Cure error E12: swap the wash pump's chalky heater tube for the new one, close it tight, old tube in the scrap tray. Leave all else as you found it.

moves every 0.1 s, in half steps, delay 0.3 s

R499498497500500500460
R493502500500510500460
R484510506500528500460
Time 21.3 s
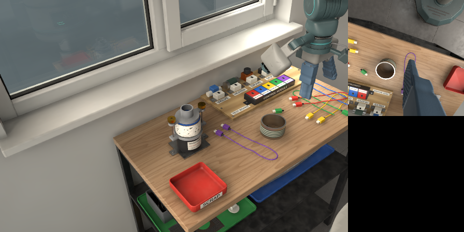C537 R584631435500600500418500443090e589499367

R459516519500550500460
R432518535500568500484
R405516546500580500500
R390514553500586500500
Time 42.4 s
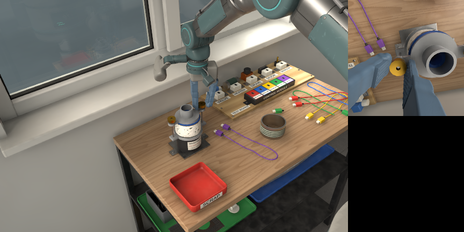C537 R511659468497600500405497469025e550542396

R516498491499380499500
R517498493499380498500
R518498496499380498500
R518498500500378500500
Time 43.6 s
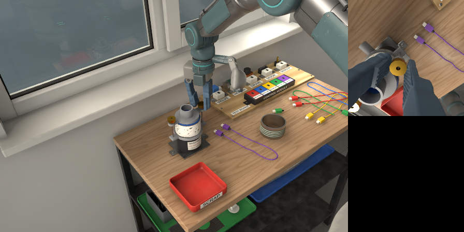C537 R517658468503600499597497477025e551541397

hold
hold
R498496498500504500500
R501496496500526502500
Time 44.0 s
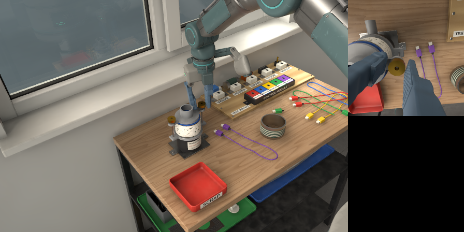C537 R518659469503600500597497522030e551542397

R502496492500556502500
R502498486502588502500
R498496484502610500500
R495496482500622500500
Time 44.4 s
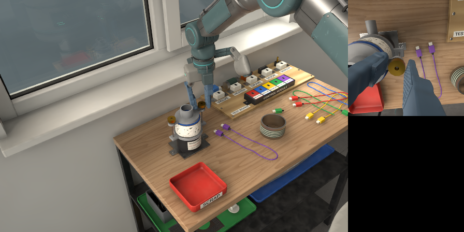C537 R518659469502600500599498510030e552541397

R490498485497624499500
R489500486497624499500
R486498489499624499500
R485496493500624500500
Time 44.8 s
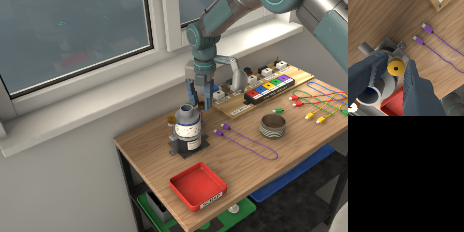C537 R517658466501600499578499437030e551540396

R484496497500622500500
R486498501500622500500
R486498504502624500500
R487498506502624499500
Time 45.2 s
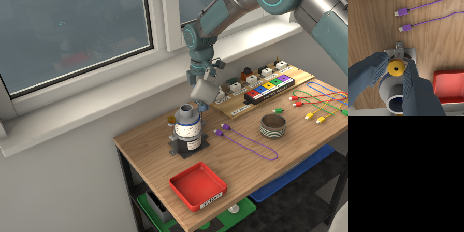C537 R514658465500600498501498400030e550540396

R489496509502624499500
R493496513500624500500
R497498512500624500500
R499498513501622498500
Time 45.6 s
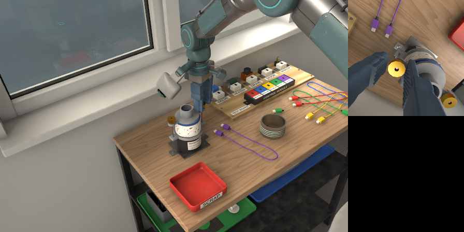C537 R511659466499600499424498435030e549542396

R502498512500622498500
R505498512502624498500
R510498512502624499500
R512496509502624499500
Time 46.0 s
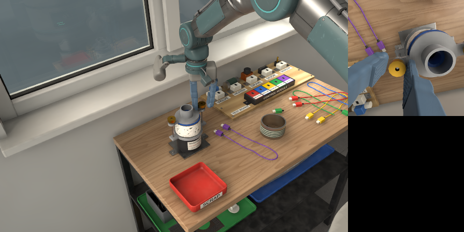C537 R510659469499600500401499517030e549544397

R515496508500624500500
R515498503498622499500
R515498500498622499500
R515498495500624498500
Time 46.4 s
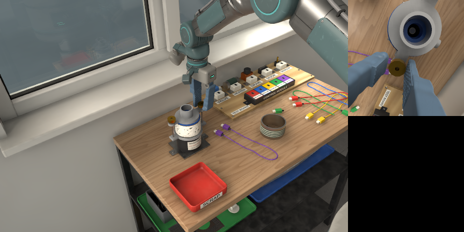C537 R512659472499600501451499587030e550545398

R516496492500620498500
R512496491500602498500
R508496494500576500500
R504498495500542500500
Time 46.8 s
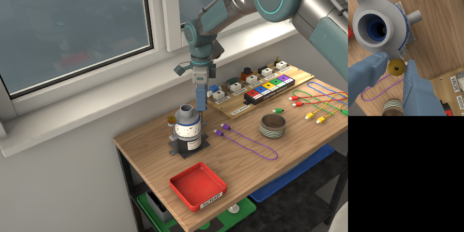C537 R515659472500600500535500594030e551544398

R502498496500516500470
hold
hold
hold
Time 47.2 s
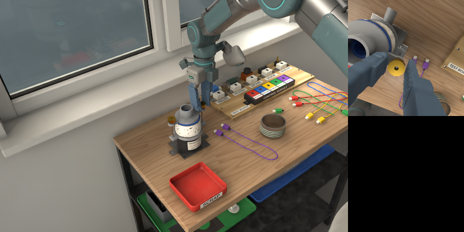C537 R517659471499600500573500568030e552543398

hold
hold
R500496500500472500500
R496496502500442500500
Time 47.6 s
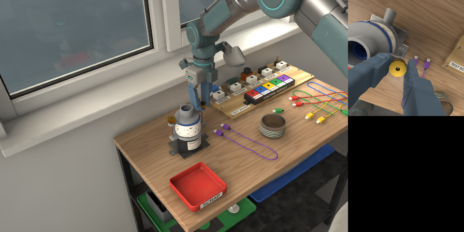C537 R516659471500600500574500568025e552543398

R493496501499410501500
R491496502498390501500
R488496499500378500500
R489496497501376502500
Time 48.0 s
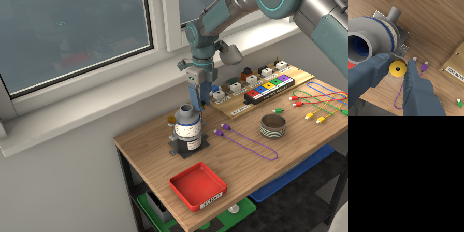C537 R516659471500600500554500584025e551544398

R488496492500376502500
R490496490500376502500
R492496488499376502500
R493496485499376502500
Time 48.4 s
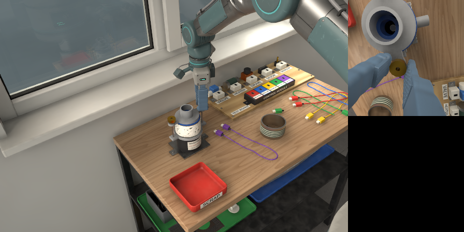C537 R513659472500600500472500596025e550545398

R497496484499376501500
R500496484498376501500
R503496482498376501500
R505496484498376500500
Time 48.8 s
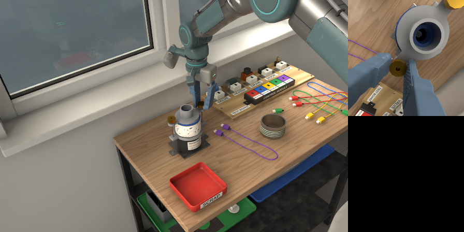C537 R511659470500600501408500539025e549544397

R508496485498376500500
R512496485497376501500
R513496487497376501500
R516496490500376500500
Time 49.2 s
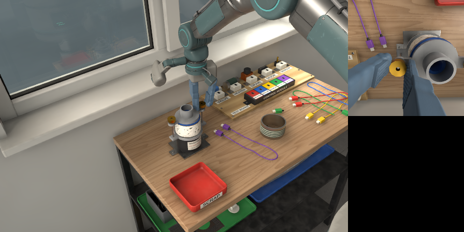C537 R511659467500600501411500454025e549541396

R516496495500376500500
R516496497500378500500
R516496500500378498500
R516496504500376498500
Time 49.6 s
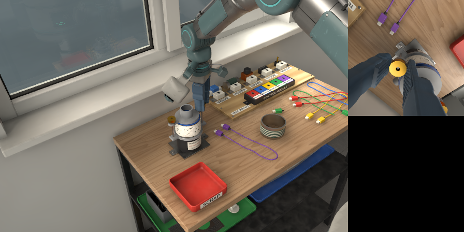C537 R513659466499600501479500402025e550539395

R513496506500376500500
R512496507501378498500
R510496510503378500500
R507496510503380501500
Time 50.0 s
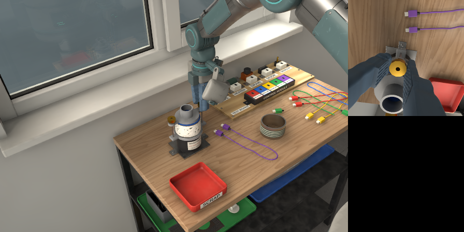C537 R516659466499600500562500422025e552539396

R505496509503398501500
R505496507502422502510
R504496504502456500505
hold
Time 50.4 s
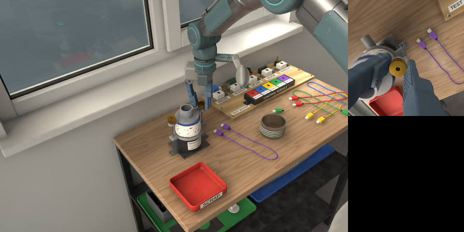C537 R517659468500600499600500495025e552541397

hold
R498498498500506502500
R501498494500528502500
R502498490500556500500
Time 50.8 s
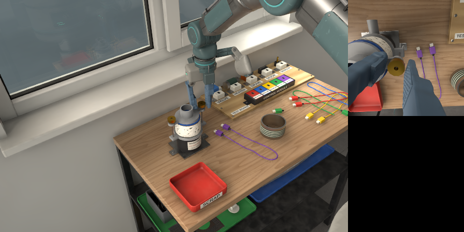C537 R518658469501600500597500523030e552541397

R500496486500588498500
R497496484500610498500
R494498483500620500500
R492498484500624500500
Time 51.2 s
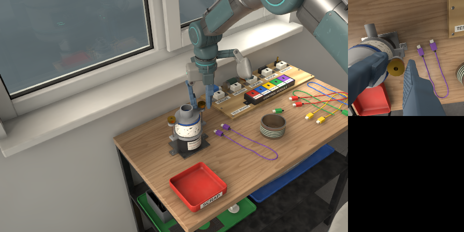C537 R518658468500600500600500496030e552540397

R489498486500624500500
R487496490500624500500
R485496493500624500500
R486496497500624500500
